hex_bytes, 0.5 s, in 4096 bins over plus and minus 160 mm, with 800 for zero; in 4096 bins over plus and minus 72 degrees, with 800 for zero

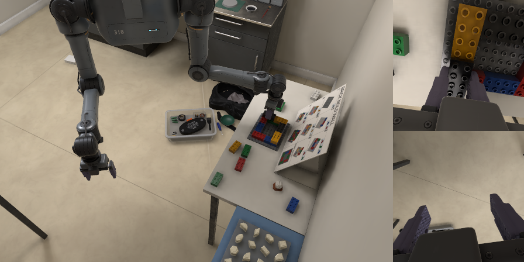R -404 1074 615, 0 100 0, -100 0 -9, 94. L 359 1140 1001, 0 100 0, -50 0 -87, 30. Base. Camera 1193, -1 79 62, 100 1 0

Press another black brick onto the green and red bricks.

8008008008008008000007E48068AD800800800FF2800800800
